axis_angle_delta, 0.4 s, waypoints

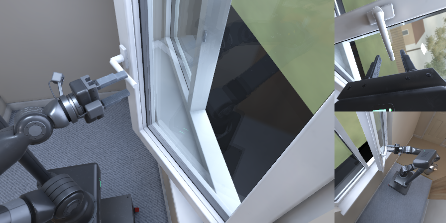R 320 91 1417, 91 42 0, 1 -1 100, 55. Camera 337 -356 1841, 14 62 -77, 98 -19 3

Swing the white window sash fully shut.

position: 2.8 1.3 0.0; rotation: 0.63 -0.77 -0.09 0.2; gripper: 1.6
